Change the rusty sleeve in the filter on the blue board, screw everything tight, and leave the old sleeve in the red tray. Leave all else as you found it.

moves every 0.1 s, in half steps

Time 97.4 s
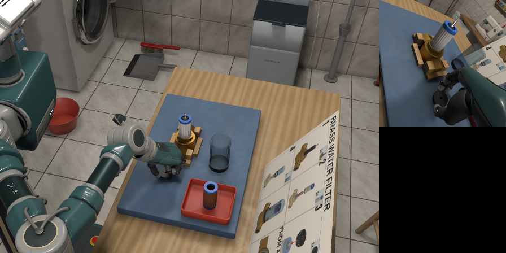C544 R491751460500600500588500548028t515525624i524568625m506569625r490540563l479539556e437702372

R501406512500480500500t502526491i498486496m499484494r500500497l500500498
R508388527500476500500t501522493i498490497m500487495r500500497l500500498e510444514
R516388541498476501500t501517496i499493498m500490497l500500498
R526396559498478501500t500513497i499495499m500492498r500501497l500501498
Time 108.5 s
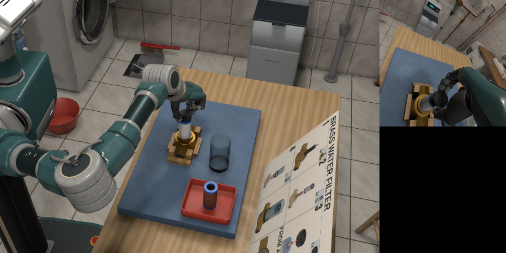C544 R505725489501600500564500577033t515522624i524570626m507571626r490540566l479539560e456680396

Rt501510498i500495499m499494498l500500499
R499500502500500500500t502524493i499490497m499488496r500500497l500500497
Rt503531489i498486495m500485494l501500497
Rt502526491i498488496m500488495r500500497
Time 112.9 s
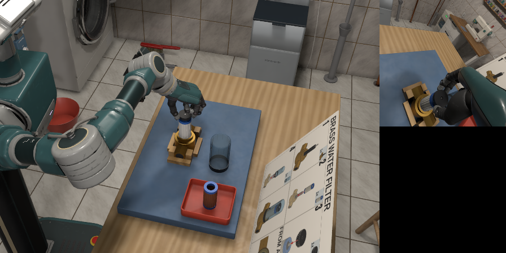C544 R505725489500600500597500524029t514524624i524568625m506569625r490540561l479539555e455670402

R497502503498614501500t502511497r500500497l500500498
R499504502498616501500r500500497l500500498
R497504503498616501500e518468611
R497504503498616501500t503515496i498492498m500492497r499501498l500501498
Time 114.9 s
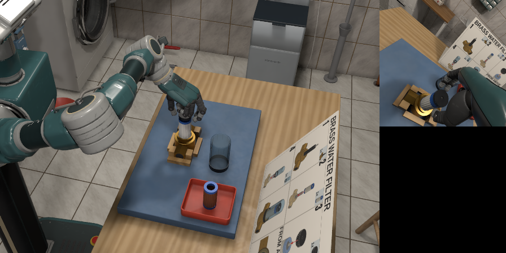C544 R505725489500600499599500484047t515516624i523578625m506578625r490541564l479539558e458663417

R498500501502388499500r500500502
R498498501502390499500t500502500i500498500m500498500
R501498502502396499500t500504500i500492500m500492500l500500501
R501498502502404499500i500495500m500490500
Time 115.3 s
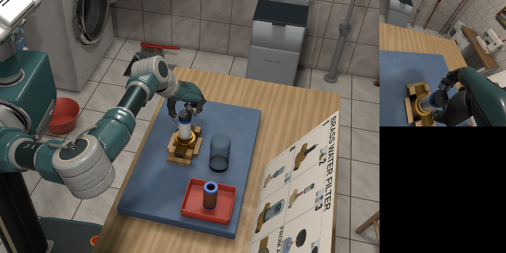C544 R504725489500600499582500558040t515519624i523573625m506573625r490540566l478539559e455674399

R501500502502424499500t500504500i500495500m500495500
R501500502502460501500t500503500i500496500m500496500
Rt500503501m500501500
Rt500503500i500497500
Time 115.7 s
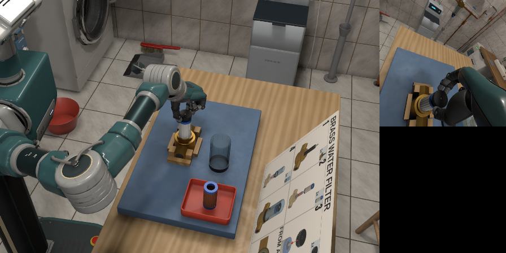C544 R505725489500600500564500577033t515522625i523570626m506570625r490540566l478539560e456681396

R499500502500500500500m500497499
Rt502517496i499491498m500490497r500500498l501501498
Rt503526492i499486496m500486495r500500497
R499500502500518500500t502521495i499489497m500490497l501501497e495482504
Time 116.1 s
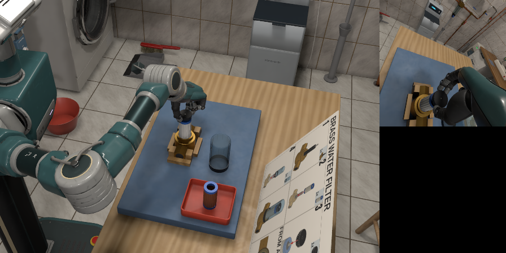C544 R505725489500600500565500576029t515524624i524568625m506568625r490541564l479540558e456681396

R497502503500552500500t501515497i499492498m500493498r500500497
R497502503498580501500t501513497i498494498m500494498r500500497l500500498
R497502503498598501500t502512497m500495498r500500497l500500498
R497504503498606501500t502511497m500494498r500500497l500500498
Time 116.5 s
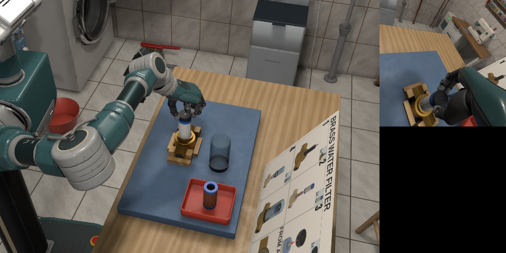C544 R505725489500600500596500528030t514524624i524569625m506569625r490540561l479540555e455671402

R497504503500612500500t502513497i499492498m500493498r500500497l500501498
R497504503500616500500t503516496i499491498m500491497l500501498e520454603
R497504503498618501500t503519495i499489498m500490497r500501498l500501498
R497504503498616501500r500501498l500501498
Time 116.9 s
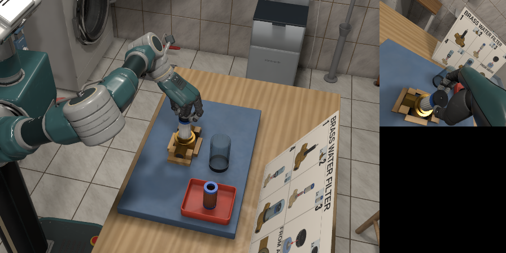C544 R505725489500600500586500448029t515524624i524568625m506568625r490541558l478541552e459661422

R497504503499616502500
R497504503499618502500t503517495i498491497m500491497r499501499
R497504503499618502500t502516496m500492498l500500499e533550578
R495506504499614502500t502513497i499493498m500494498e524542568
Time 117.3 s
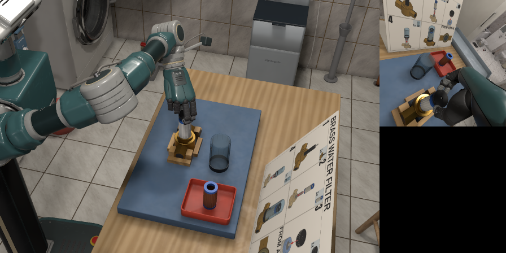C544 R505725489501600500519500402029t515524624i524568625m506568625r490542556l478542551e464665440

R495506504501580502500t501505499i500497499m500497499
R495504506500536500500t500499500i500500501m500501500r501500500l500500501e500500527
R497504503i500501500
R497502503501496502500t500498500i500501500m500501500
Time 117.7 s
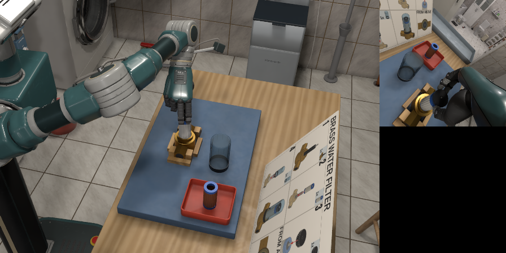C544 R505725489501600500493500400033t515522624i524570625m506570625r491542557l478542552e465666446

R497500503501460502500t500498500i500501500m500502500e505508475
R497500503500418500500t500495500i500504500m500505500r500499501
R498498501500392500500t500494500i499508500m500507500r500499504l500500501e481468437
R498496501500384500500m500507500l501497503
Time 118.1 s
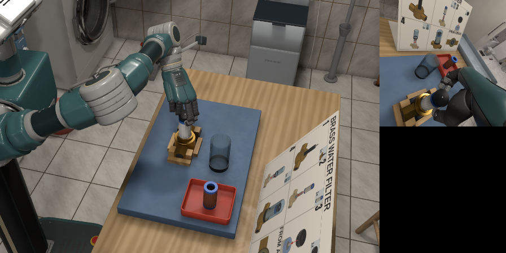C544 R505725489500600500550500414044t515517624i524577626m506576625r491541559l478542552e463664438

R496496501500384500500t500498501i499503500m500503501r499501505l501499503e476480411
R498500501500384500500r499499505l501497504
R498498499500384500500i500499500m500499500r500499505
R498498501502384499500r500499503l501499503
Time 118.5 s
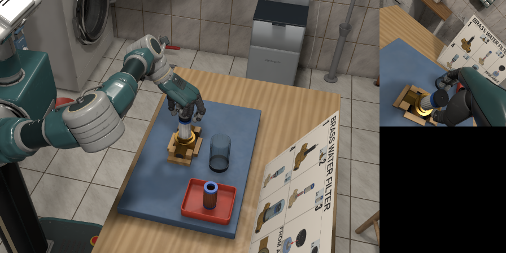C544 R505725489500600499598500480047t515516625i523578625m506578626r490540565l479538557e459663418

R498498501502386499500
R498500501502390499500t500502500i500499500m500499500r500500501l500501502e482554410
R500500500502396499500t500505500i500495500m500495500
R501498502502402499500t500505500i500495500
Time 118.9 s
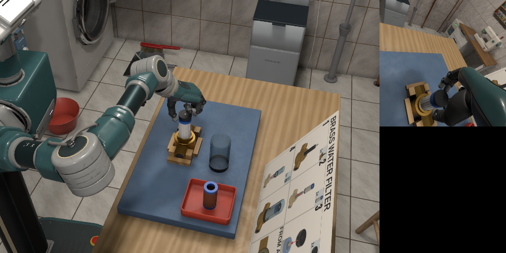C544 R504725489500600499584500555041t515519625i524575626m506575625r490540566l479539559e455673400

R501498502502418499500t500505500i500495500m500495500
R501500502502452499500t500505500i500495500m500495500
R501500502t500502500i500498500m500498500
Rt501511498i500495499m500496499r500500499l500500499
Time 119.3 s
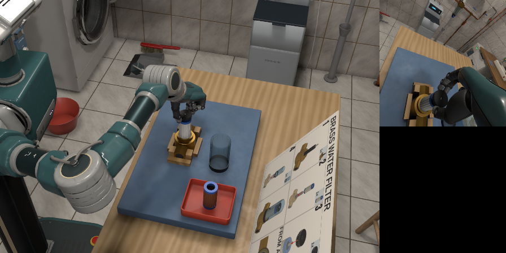C544 R505725489501600500564500577033t515522625i524570626m506571625r490540566l479539559e456681396

Rt502522493i499490497m499491496r500500497l500500497
R499500502501512502500t502526492i499489497m499489496l501500497
R499500502499544502500t501522493r500500497
R499500502498576501500t501522494i499489498m500489497r500500497l501501498
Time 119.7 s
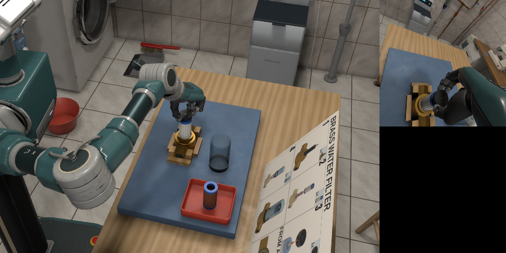C544 R505725489499600500578501563029t515525624i524569625m506570625r490540563l479539556e455678397

R497502505498596501500t500515496i499492498m500492498r500500497l500500498
R499502502500606500500r500500497l500500498e508436569
R499502502500612500500t501513497i499494499m500493498r500500497l500500498
R499504502498614501500t502514497l500501498
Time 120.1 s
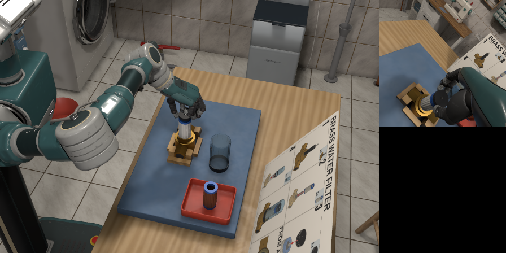C544 R505725489500600500600500491030t514525624i524569625m506570625r491540559l479540553e457665410

R499504502498616501500t503516496i499493499m500492498r500501498l500501498
R496504501498616501500
R496504501500616500500t502515496m500493498r499501498l500501499e519492605
R497504503501616502500t501514497l500501499
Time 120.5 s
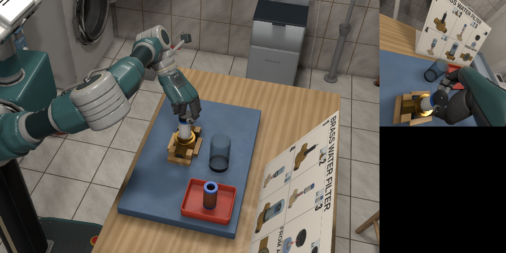C544 R505725489501600500561499421030t515524624i524569625m507570625r490541557l478541552e461661431

R497504503501618502500i498494498r499501499e533548578
R496506501501616502500t501513497e529548569
R496506501501588502500t501506499i499497499m500497499e512522553
R495504504501544502500t500501500i501500501m500500501r500499500
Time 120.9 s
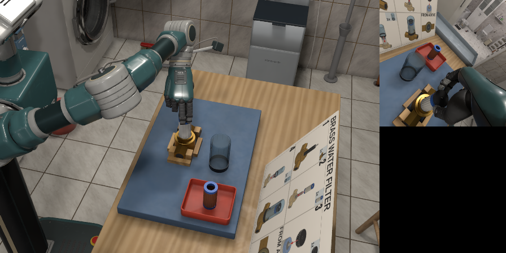C544 R505725489501600499495499400031t515524624i524569625m507570625r490541557l478541551e465666445

Rt500499500i501501501m500501501
R496502501t500498500i500501500m500502500
R496502501501468502500t500498500i500502500e504506480
R497500503501424502500t500497500i500503500m500503500
